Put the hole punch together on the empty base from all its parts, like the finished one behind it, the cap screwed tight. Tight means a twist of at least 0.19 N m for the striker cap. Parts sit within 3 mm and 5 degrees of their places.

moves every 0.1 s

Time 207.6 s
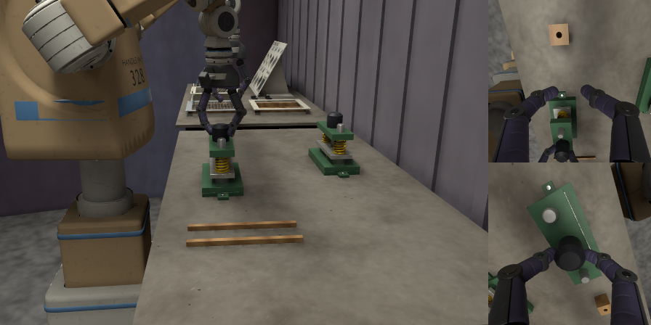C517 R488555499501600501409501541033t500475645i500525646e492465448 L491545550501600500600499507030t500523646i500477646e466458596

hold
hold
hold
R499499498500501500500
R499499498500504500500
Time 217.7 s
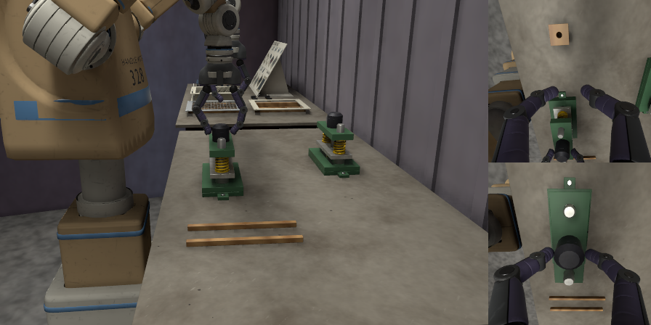C517 R488555499500600499600500505040t500471646i500528646e477451453 L490545550501600500600499507030t500523646i500477646e466458596

Rt500504500
Rt500499500i500496500
Rt500502499i500496499
Rt500508498i500488497
Rt500514496i500481494
Rt500515496i500480493
Rt500515496i500480493
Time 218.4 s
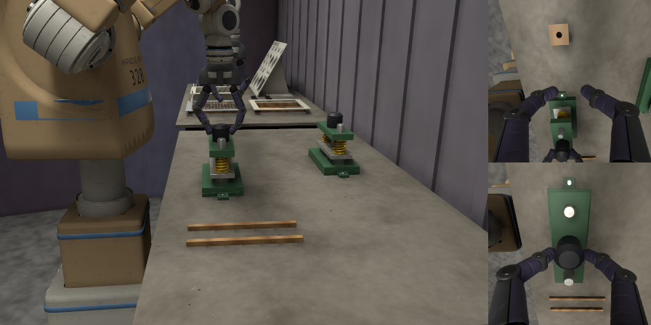C517 R488555499500600499600500505034t500474646i500524646e477451453 L490545550501600500600499507030t500523646i500477646e466458596

hold
Ri500479493
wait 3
R499499499501503500500
R499499499501506500500
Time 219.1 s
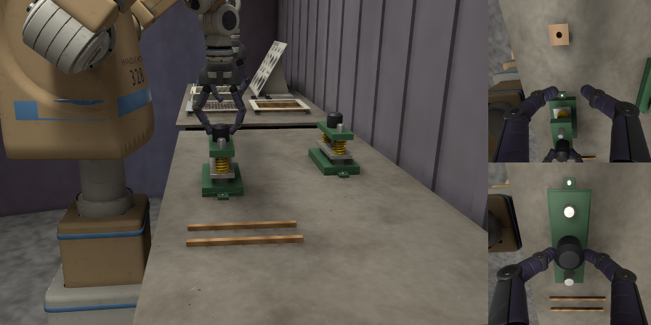C517 R488555499500600499600500503033t500474646i500524646e478451452 L490545550501600500600499507030t500523646i500477646e466458596

R499499499500508500500
R499499499500510500500
R499500499500511500500
R499500499500512500500
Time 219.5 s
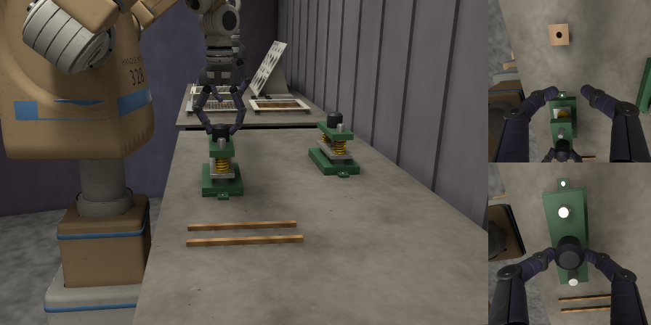C517 R488555499500600499600500490033t500474646i500524646e479451452 L490545550501600500600499507030t500523646i500477646e466458596

R499500499500513499500
R499500499500513499500
R499499499500513500500
R499499499500512500500
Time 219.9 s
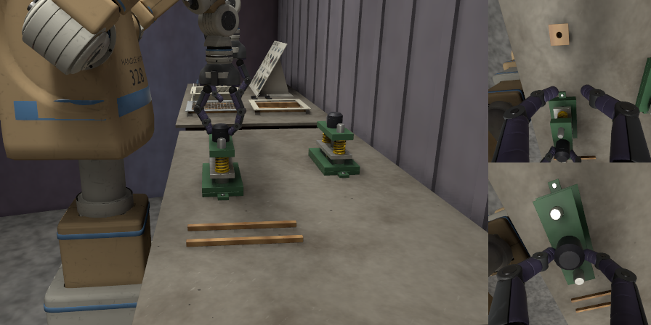C517 R487555499500600499596500472033t500474646i500524646e479452452 L490545550501600500600499507030t500523646i500477646e466458596

R499500499500512500500
R499499499500513500500
R499499499500513500500
R499500499500513500500
